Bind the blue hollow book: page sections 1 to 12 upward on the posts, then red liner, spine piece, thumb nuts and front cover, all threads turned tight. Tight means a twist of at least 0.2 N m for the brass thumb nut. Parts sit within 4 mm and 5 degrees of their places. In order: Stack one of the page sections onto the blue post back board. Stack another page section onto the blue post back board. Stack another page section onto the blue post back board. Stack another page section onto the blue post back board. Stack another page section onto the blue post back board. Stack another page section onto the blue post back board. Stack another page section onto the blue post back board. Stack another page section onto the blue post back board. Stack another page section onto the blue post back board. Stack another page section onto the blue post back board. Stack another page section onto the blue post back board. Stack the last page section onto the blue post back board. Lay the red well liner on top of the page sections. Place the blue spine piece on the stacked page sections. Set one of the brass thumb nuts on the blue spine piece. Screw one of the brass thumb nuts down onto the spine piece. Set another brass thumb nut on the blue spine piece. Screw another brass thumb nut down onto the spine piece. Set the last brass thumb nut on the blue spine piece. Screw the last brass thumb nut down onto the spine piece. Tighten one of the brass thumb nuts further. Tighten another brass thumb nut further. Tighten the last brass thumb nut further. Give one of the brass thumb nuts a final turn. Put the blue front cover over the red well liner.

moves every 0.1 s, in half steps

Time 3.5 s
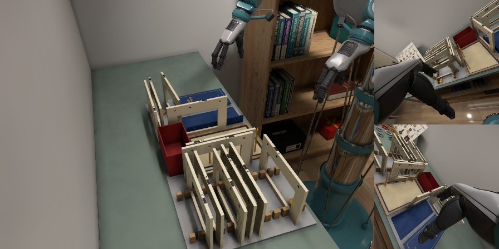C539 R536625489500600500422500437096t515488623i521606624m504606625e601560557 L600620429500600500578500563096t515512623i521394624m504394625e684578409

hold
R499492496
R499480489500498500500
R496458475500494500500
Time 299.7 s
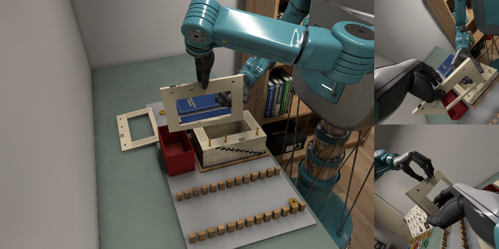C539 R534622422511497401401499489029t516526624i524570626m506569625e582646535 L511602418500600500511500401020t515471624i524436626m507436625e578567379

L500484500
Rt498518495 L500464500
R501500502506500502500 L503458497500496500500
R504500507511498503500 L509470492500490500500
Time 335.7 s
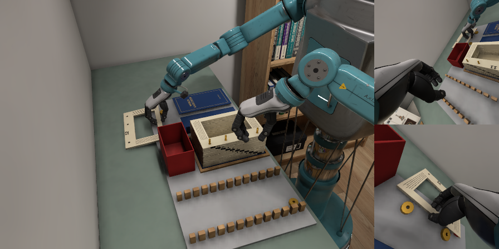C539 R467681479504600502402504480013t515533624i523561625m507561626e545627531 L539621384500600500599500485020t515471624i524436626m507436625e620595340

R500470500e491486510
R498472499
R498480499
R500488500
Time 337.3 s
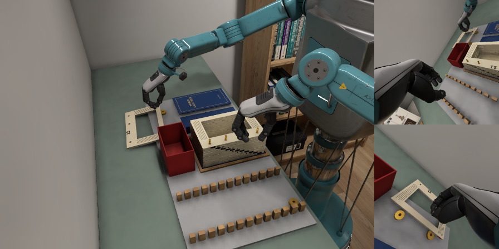C539 R467662479503600501402504480000t516546620i523555623m506553622e542620534 L539621384500600500599500485020t515471624i524436626m507436625e620595340

R500442500t498493504i501502502m500502504
R500442500t499495504i501500502m501500503
R500442500t500501502m500496501
R500452500t500504500i500496500m500496500
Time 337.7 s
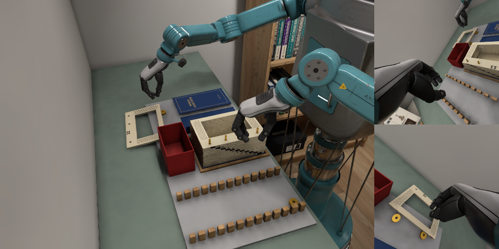C539 R467650479503600501402504480000t515540625i524556626m506553626e540616535 L539621384500600500599500485020t515471624i524436626m507436625e620595340

R500476500i500494500
hold
Rt501509497i499497498m500495497
R500502500t501511496i498497498m500494497
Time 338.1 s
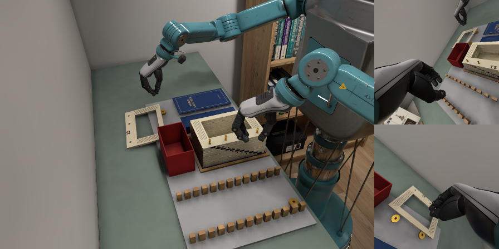C539 R467648479504600501402504480000t515543624i524552625m507551625e539614535 L539621384500600500599500485020t515471624i524436626m507436625e620595340

R500508500t501503498i500503499m500501499
R500518500501500498500t500488500i501512500m500512500
R500534500501500496500t500480500i501514500m500516500
R500548500500500494500t499481501i500515501m500516501
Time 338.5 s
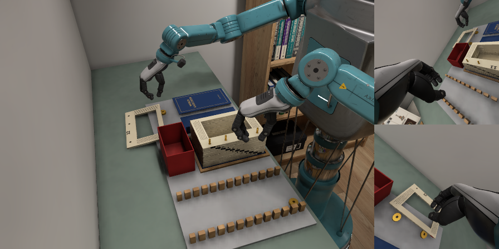C539 R468653479506600502402506480018t516531624i524564625m507563625e540616534 L539621384500600500599500485020t515471624i524436626m507436625e620595340

R498558499500500494500
R498560501500500494500
R500560500502500494500i500501500
R500558500502500494500
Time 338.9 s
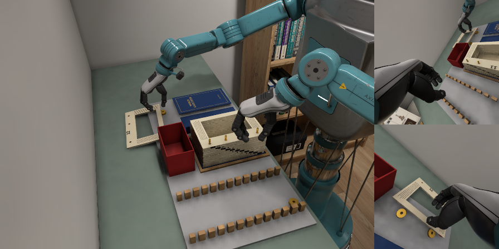C539 R468666479511599503403511480032t515523624i524570626m507570626e541619531 L539621384500600500599500485020t515471624i524436626m507436625e620595340

R500552500501500496500
R500540500499500496500
R500524500
R498510501
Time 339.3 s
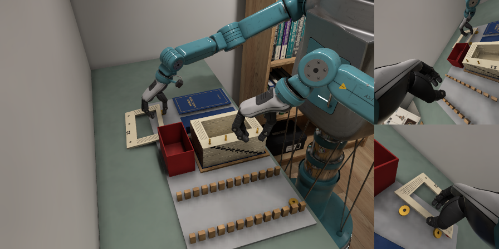C539 R467673479513599502403514480032t515523624i524570625m507570626e542621529 L539621384500600500599500485020t515471624i524436626m507436625e620595340

hold
R500500500
hold
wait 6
R500504500
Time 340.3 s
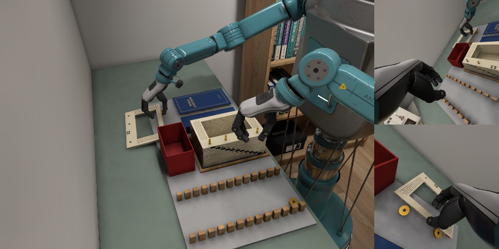C539 R467673479513599502403513480032t515523624i524570625m507570626e542621529 L539621384500600500599500485020t515471624i524436626m507436625e620595340

R502510501
R504516499
R504520499
R504520499
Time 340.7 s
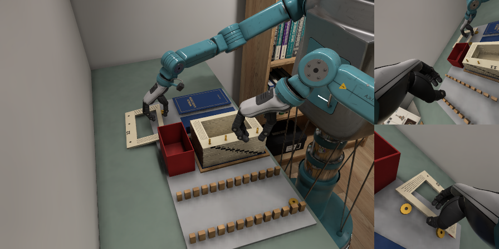C539 R468677479513599502403513480032t515523624i524570625m507570626e543623528 L539621384500600500599500485020t515471624i524436626m507436625e620595340

R502520501
R502518501
R502516501t500503500i500497500m500496500
R502514501t500506500i500495500m500494500
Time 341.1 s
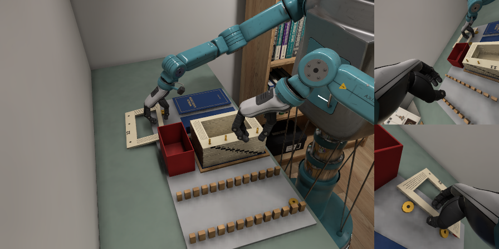C539 R469680479513599502403513480029t515524624i524569626m507568626e543624528 L539621384500600500599500485020t515471624i524436626m507436625e620595340

R502512501i500495500m500494500
R502508501t500505500i500494500m500494499
Rt500504500i500494500m500494499
R500502500t500504500i500494500m500499500
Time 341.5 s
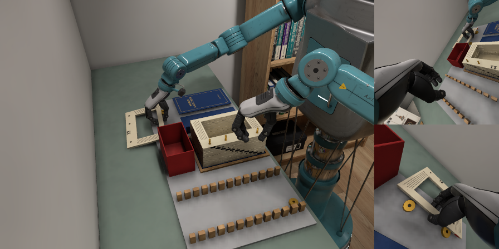C539 R469682479513599502403513480017t515530625i524562626m507561625e544625528 L539621384500600500599500485020t515471624i524436626m507436625e620595340

Rt500499500i500494500
Rt500505499i499497499m499497499
Rt501514495i498494497m499493497
Rt502523492i498491496m499489495
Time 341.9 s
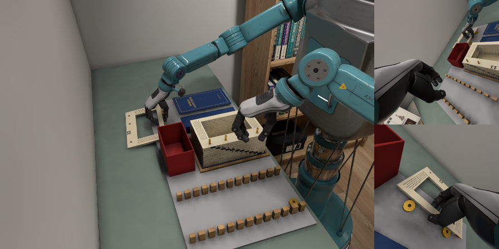C539 R469682479513599502403513480014t515531624i523560625m506560625e544625528 L539621384500600500599500485020t515471624i524436626m507436625e620595340

Rt503524491i498490496
Ri498489496m500489495
hold
R500498500
R500494500
R500488500
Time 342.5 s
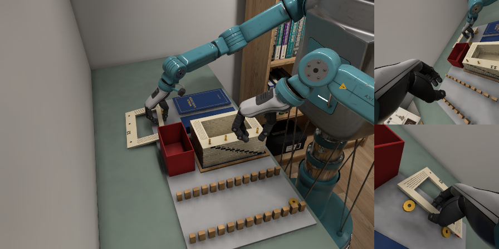C539 R469681479513599502403513480013t515532624i523560625m507560625e544625528 L539621384500600500599500485020t515471624i524436626m507436625e620595340

R500480500501500502500
R500476500500500508500
R502474501496500513500
R502474501495500515500
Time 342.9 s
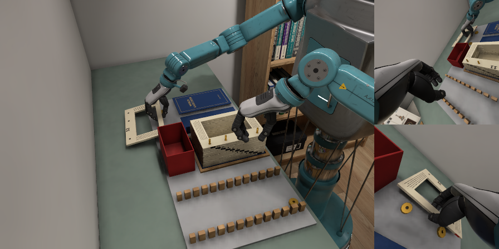C539 R469676479507600501402507480013t515532624i523561625m507561625e544625532 L539621384500600500599500485020t515471624i524436626m507436625e620595340

R502474501497500516500e505502531
R502476501497500516500
R504482501498500514500t502521493
R502490499497500510500
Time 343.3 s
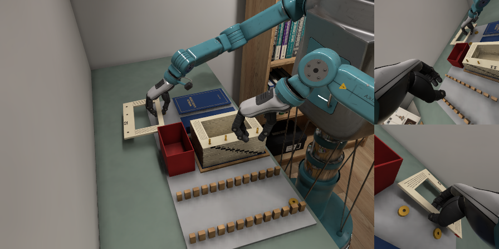C539 R469672479496600499402496480013t515532624i523561625m507561625e546626537 L539621384500600500599500485020t515471624i524436626m507436625e620595340

R500496500498500506500
hold
hold
hold
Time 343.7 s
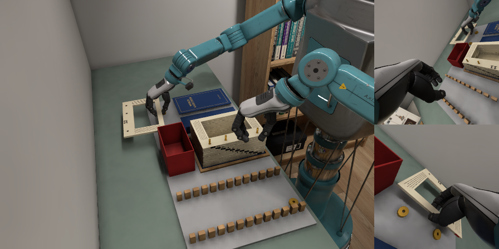C539 R469672479495600499402494480013t515532624i523561625m507561625e546627538 L539621384500600500599500485020t515471624i524436626m507436625e620595340

hold
R500500500499500502500
hold
hold
hold
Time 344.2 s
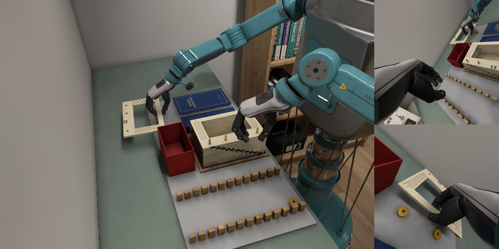C539 R469672479494600499402494480013t515532624i523561625m507561625e546627538 L539621384500600500599500485020t515471624i524436626m507436625e620595340

R501490498
R500480500
R500462500
R500446500
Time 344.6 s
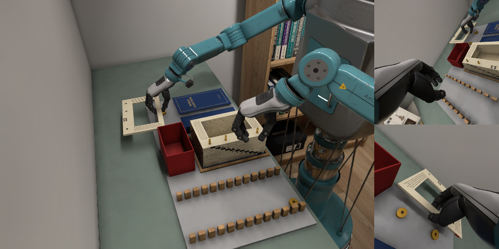C539 R469668479494600499402494480013t515532624i523561625m507561625e546626539 L539621384500600500599500485020t515471624i524436626m507436625e620595340

R500430500
R500424500
R500422500
R502430499
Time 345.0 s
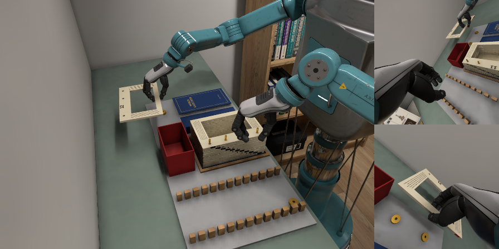C539 R469653479494600499402494480013t515532624i523561625m507561625e543621540 L539621384500600500599500485020t515471624i524436626m507436625e620595340

R507444496500494500500
R514458494500488500500
R523476492500480500500e498490520
R531490488500474500500
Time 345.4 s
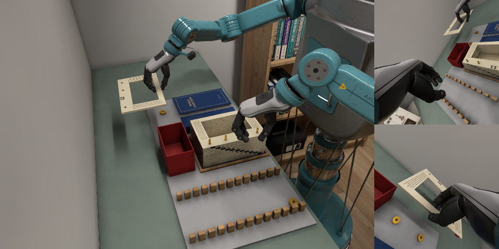C539 R472643478494600498404494472013t515532624i523561625m507561625e541617542 L539621384500600500599500485020t515471624i524436626m507436625e620595340

R539498489500468500500
R544498486500464500500
R546498485499462502500
R545500482499460502500
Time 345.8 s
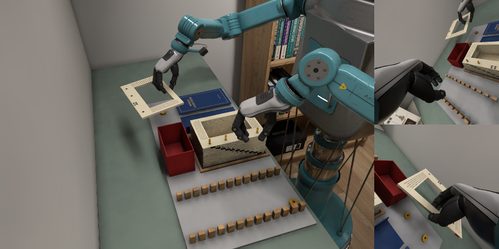C539 R481643475494600497415493449013t515532624i523561625m507561625e543618547 L539621384500600500599500485020t515471624i524436626m507436625e620595340

R545500482500460500500i499489496m498488494
R545500484498462499500
R546500485498462499500
R546500485500462500500
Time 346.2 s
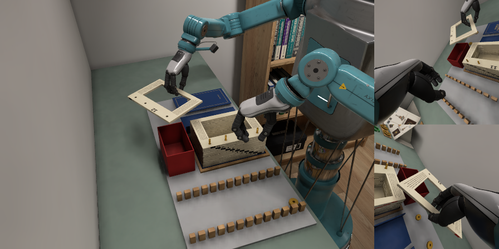C539 R491643471495600495433493426013t515532624i524561625m506561625e545619551 L539621384500600500599500485020t515471624i524436626m507436625e620595340

R546498485500462500500
R547500483498462499500
R545500482498462499500
R545500484500462500500
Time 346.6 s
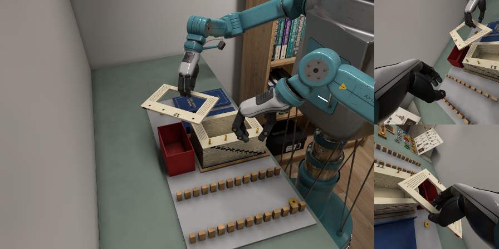C539 R501643468496600494456492410013t515532624i524561625m506561625e546619552 L539621384500600500599500485020t515471624i524436626m507436625e620595340

R546500485500462500500
R547498483498460499500
R545498482498460499500
R545500484500462500500
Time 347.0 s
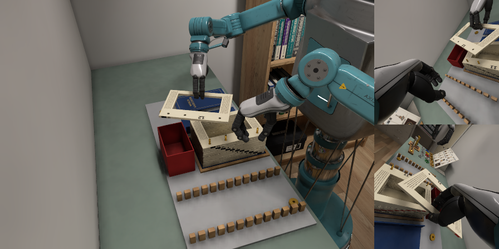C539 R510643464498600492484492402013t515532624i524561625m506561625e545620551 L539621384500600500599500485020t515471624i524436626m507436625e620595340

R545500484500462500500
R545500484498462499500
R545500484498464499500
R540500485500466500500
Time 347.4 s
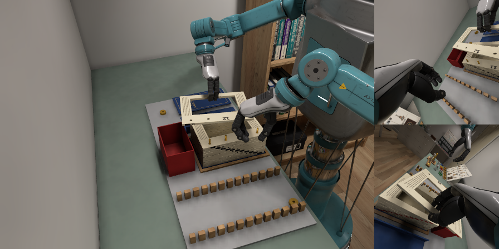C539 R520643461500600492511492401013t515532624i524561625m506561625e545620548 L539621384500600500599500485020t515471624i524436626m507436625e620595340

R533502489500472500500
R524508491501480498500
R516522495501488498500
R507532498498494499500
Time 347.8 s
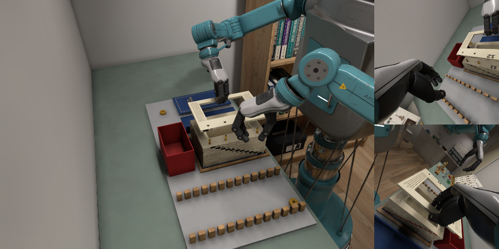C539 R526646459501600492527492404013t515532624i524561625m506561625e544622546 L539621384500600500599500485020t515471624i524436626m507436625e620595340

R502538499498498499500
R500536500
R500526500
R500514500
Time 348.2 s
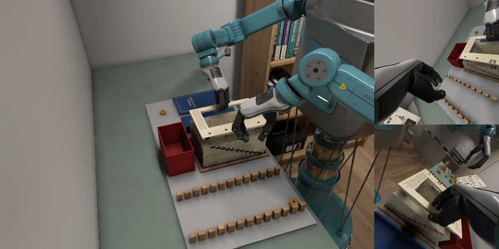C539 R526653459502600492528492404013t515532624i524561625m506561625e546625546 L539621384500600500599500485020t515471624i524436626m507436625e620595340

hold
hold
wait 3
R500500500
R500502500
